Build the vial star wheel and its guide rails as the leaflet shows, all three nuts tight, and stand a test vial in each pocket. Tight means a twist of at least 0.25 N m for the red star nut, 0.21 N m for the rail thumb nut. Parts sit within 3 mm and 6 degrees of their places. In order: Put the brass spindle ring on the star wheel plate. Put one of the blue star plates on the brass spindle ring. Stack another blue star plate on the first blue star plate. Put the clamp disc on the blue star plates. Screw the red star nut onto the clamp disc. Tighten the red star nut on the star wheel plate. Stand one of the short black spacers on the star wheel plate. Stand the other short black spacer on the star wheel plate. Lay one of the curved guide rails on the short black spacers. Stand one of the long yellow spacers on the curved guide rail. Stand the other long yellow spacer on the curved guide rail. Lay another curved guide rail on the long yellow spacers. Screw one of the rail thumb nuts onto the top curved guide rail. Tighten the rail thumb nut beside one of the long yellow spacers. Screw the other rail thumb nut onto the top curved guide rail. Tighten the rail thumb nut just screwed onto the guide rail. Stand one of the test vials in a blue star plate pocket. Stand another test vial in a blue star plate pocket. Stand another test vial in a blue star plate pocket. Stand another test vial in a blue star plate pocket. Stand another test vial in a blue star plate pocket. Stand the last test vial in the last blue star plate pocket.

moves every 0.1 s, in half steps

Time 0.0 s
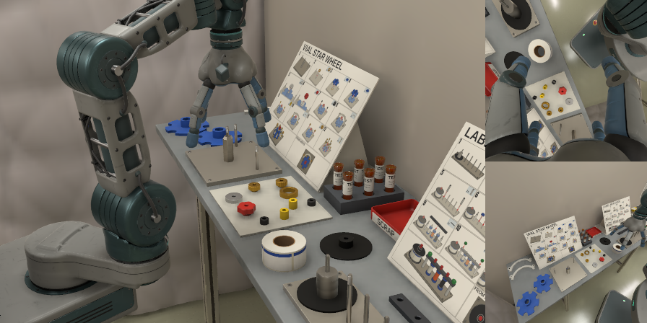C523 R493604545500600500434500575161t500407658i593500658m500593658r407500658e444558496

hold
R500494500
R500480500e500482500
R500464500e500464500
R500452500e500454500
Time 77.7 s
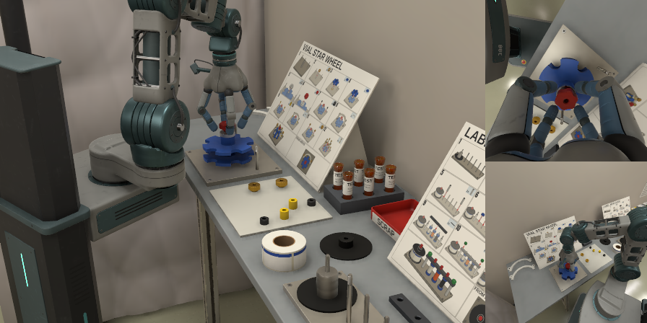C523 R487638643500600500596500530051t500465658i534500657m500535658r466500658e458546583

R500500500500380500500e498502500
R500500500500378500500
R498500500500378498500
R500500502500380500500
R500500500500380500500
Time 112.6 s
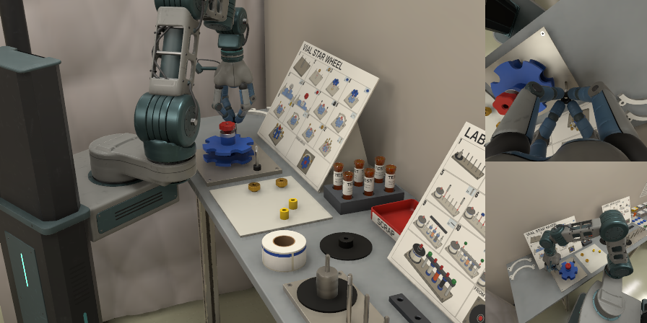C523 R492642667501600500583500556015t500482656i517500655m500516654r484500655e468551604

Ri493499496
Ri493499496r506499497
Ri493499497r507499497
Ri493499497r507499497
Ri493499497r507499497
Ri493499497r507499497
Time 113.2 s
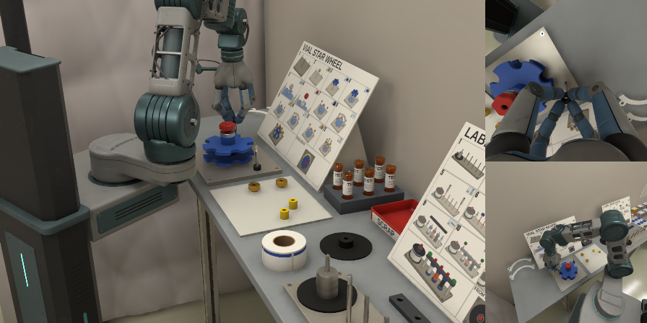C523 R492642667501600500583499556015t500482656i517500655m500516654r484500655e468551604

R502504500i493499496r507499496
R502506500i493499496r507499496
R500510500i493499496r507499496
R500510500i493499497r507499497
R500512500i493499497r507499497
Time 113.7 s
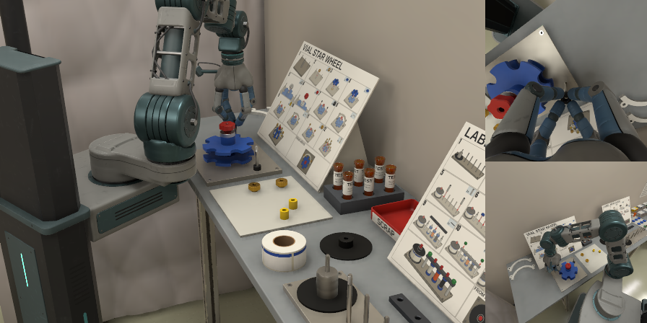C523 R492644667501600500583499556015t500482656i517500655m500516654r484500655e468551605

R500512500i493499497r507499496
R500512500i493499497r507499497
R500512500i493499497r507499497
R500512500i493499497r507499497
R500510500i493499497r507499497
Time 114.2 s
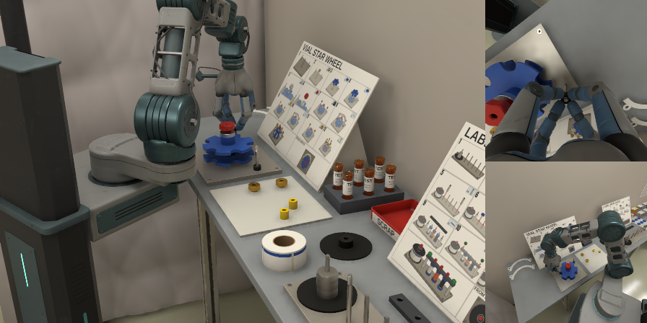C523 R492647667501600500583499556015t500482656i517500655m500516654r484500655e468552606

R500506500i493499496m500496498r507499496
Ri493499496r507499496
Ri493499496r507499496
Ri493499497r507499497
Ri493499497r507499496
R500506500i493499497r507499496
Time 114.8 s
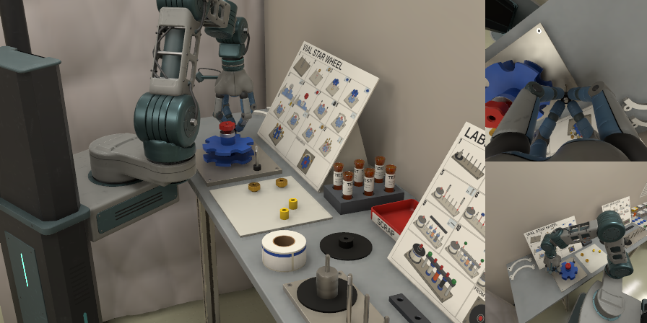C523 R492648667501600500583499556015t500482656i517500655m500516654r484500655e469552606

R500518500i493499497r507499497
R500530500i493499497r507499497
R500538500i493499497r507499497e501516512
R500538500i493499497r507499497
R500532498i493498497r507498497
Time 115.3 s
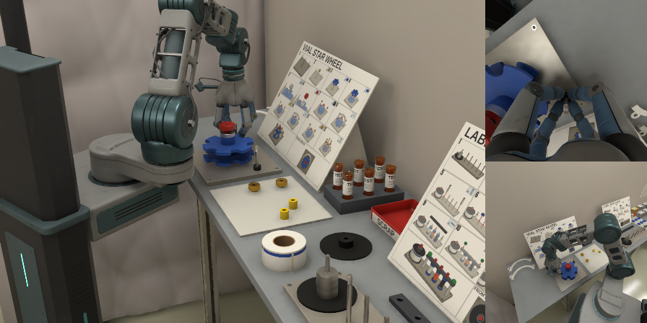C523 R492655667500600500583500556015t500482656i517500655m500516654r484500655e469554609

R500522500i493498496r507498496
R500516500i493498496r507498496
R500508500i493498496r507498496
Ri493498497r507498497
Rt500503498i493498497r507498496
